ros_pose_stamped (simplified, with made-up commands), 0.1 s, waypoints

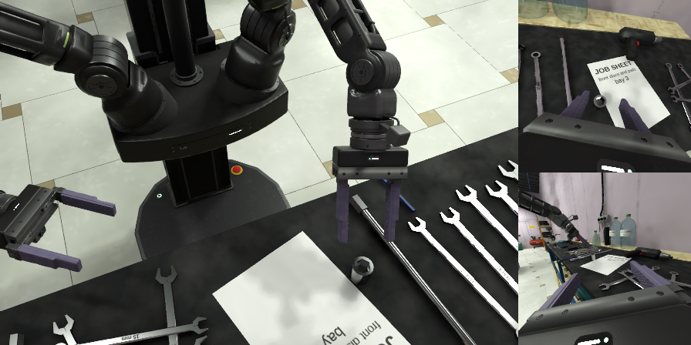R 478 -298 113, 59 80 -7, 80 -58 17, 110. L 651 124 110, 61 -26 -75, -34 -94 5, 66. Camera 959 -182 796, -57 22 -79, 38 93 -2
right_pose: {position: {x: 0.4783, y: -0.2976, z: 0.1133}, orientation: {x: -0.623, y: -0.384, z: -0.632, w: 0.254}}
right_gripper: {position: 0.1100}
left_pose: {position: {x: 0.6506, y: 0.1239, z: 0.1097}, orientation: {x: 0.923, y: -0.155, z: 0.342, w: 0.085}}
left_gripper: {position: 0.0662}

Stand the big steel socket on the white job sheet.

right_pose: {position: {x: 0.4781, y: -0.2976, z: 0.1134}, orientation: {x: -0.622, y: -0.385, z: -0.633, w: 0.254}}
left_pose: {position: {x: 0.6556, y: 0.1219, z: 0.0696}, orientation: {x: 0.935, y: -0.142, z: 0.320, w: 0.047}}
